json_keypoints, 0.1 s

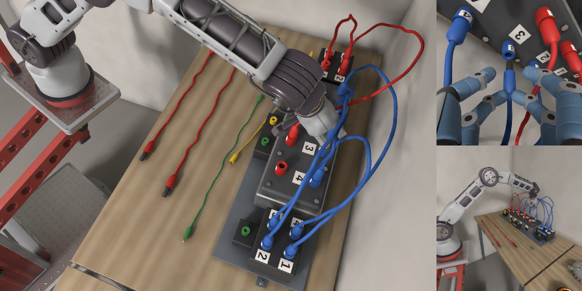R 529 -734 215, 46 -25 -85, 47 88 0, 34, tips 18 -25 147, 18 26 146, -18 10 146, -18 -10 146. Base. Camera 30 -827 852, 41 34 -85, 64 -77 1
{"arm": {"points": [473.4, -704.1, 317.0, 516.0, -758.3, 215.1, 541.7, -710.4, 214.8], "thumb": [18.4, -24.5, 146.7], "index": [18.4, 25.8, 146.4], "middle": [-18.4, 9.9, 145.6], "ring": [-18.4, -9.7, 145.7]}, "base": [0.0, 0.0, 0.000]}

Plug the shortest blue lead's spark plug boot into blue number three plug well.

{"arm": {"points": [477.5, -706.0, 311.3, 515.5, -759.1, 207.1, 541.1, -712.3, 206.3], "thumb": [18.4, -24.1, 146.6], "index": [18.4, 24.7, 146.3], "middle": [-18.4, -9.6, 136.0], "ring": [-18.4, 9.8, 136.0]}, "base": [-0.1, 0.0, 0.000]}
